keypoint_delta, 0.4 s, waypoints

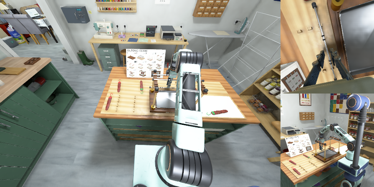R 279 650 664, 0 100 -1, -4 -1 -100, 24. Base. Camera 718, 0 76 65, 100 0 0

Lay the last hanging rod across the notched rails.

R500533500497499502498500502 B500500500
